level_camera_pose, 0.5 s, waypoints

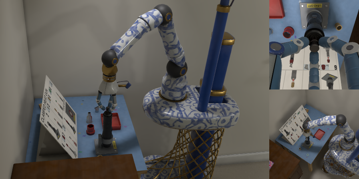R -71 786 1201, -1 100 0, -32 0 -95, 21, tips 0 -19 146, 16 9 147, -16 10 147. Base. Camera 1026, 3 49 87, 100 -7 0
R482696550499600500468500405021t500500500i500500500m500500500 B500500500

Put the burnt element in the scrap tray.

R482696550499600500468500405000t500518493i478487489m522487488
